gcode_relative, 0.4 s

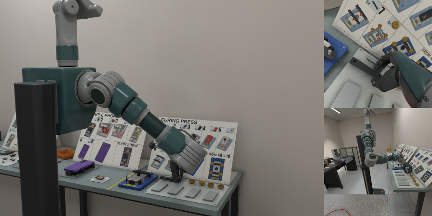R 513 -195 20, 0 1 -100, 100 8 0, 24, tips 15 28 124, 23 67 125, 6 66 125, -10 41 66, -21 39 59. Base. Camera -778 -863 561, 86 50 -14, 50 -87 0

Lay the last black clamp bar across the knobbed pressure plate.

G91 G1 X0.0 Y0.0 Z0.0 A0.0 B0.0 C0.0 S16.6
M100 (thumb) 0.1 3.0 0.0
M100 (index) 0.0 -4.0 0.0
M100 (middle) 0.0 -4.1 0.0
